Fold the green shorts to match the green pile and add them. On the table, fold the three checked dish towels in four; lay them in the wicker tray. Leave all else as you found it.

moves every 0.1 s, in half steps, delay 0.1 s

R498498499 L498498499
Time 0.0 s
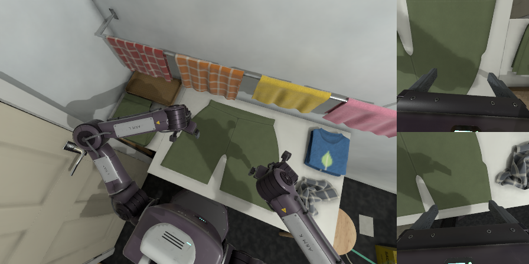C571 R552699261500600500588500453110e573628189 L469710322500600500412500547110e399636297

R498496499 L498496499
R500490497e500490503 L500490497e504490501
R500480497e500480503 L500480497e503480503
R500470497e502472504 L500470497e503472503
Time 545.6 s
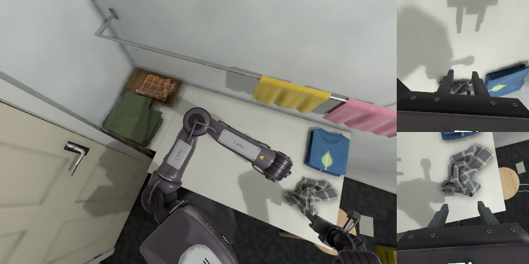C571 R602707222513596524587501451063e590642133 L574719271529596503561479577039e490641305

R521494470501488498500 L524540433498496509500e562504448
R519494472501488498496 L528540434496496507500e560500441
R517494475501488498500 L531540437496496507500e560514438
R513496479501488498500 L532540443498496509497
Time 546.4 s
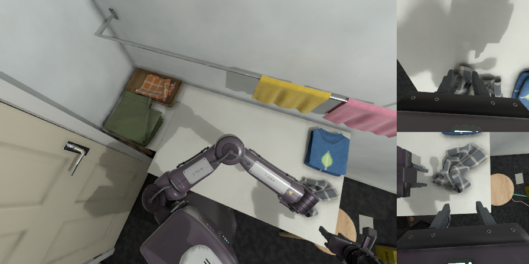C571 R610706212510595528594500466056e587650123 L586735246517599501557490581036e513648283

L497498500500500500500
hold
hold
hold
hold
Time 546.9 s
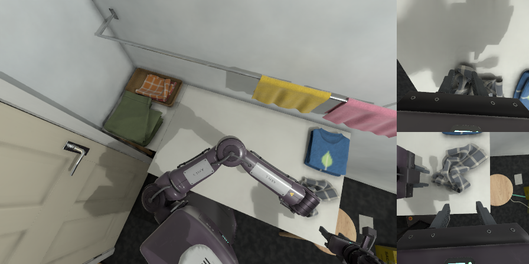C571 R609705212510596528594500466056e587650123 L587736246516599501557490582036e514648282

L497498500
L497500500
L498508499497500503500
L501516498496500507500
L504526498495500512500
L503532497494500513500
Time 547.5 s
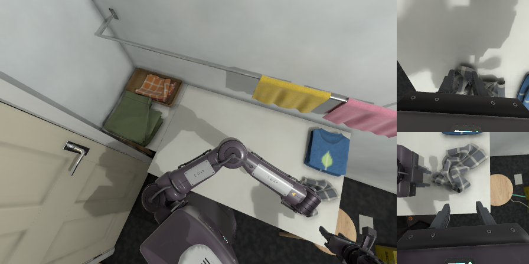C571 R609705212510596528594500466056e587650123 L587738246513599499557494582036e515650281

L501532498496500510500
L499532502498500506500
L497526500
L497518500
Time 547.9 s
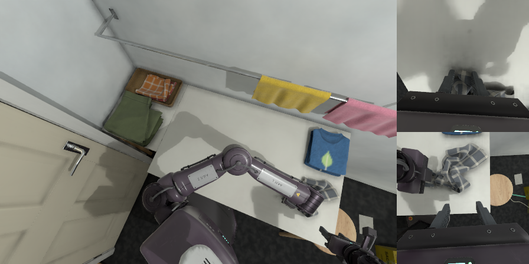C571 R610705212510596528594500466056e587650123 L588746245505600496557500582036e518655276

hold
hold
hold
L498504499
L498506499500500500496
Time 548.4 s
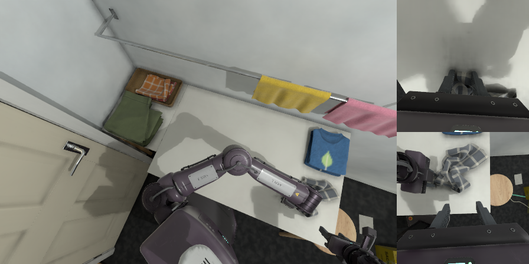C571 R609705212510596528594500466056e587650123 L588747245506600496557500582036e518656276

L498506499
L500506500
hold
L497504497499500502495
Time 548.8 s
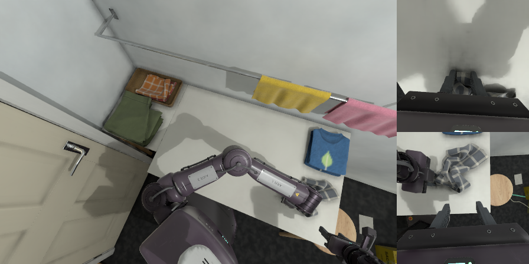C571 R609705212510596528594500466056e587650123 L589748246506600497557499582031e519657276

L498506499
L496506499500500500497
L496506499500500500491
hold
